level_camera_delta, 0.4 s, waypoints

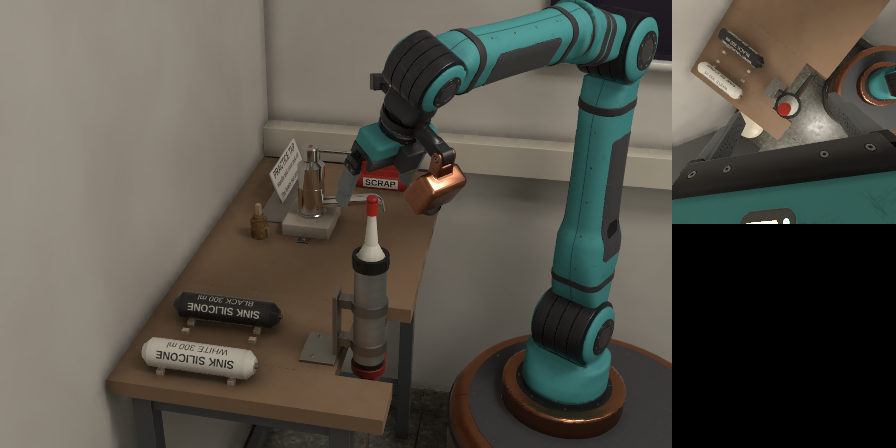R 58 575 1162, -25 91 33, 80 0 61, 110. Camera 891, 0 48 88, 100 0 0

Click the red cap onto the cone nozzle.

R526422499500500500500
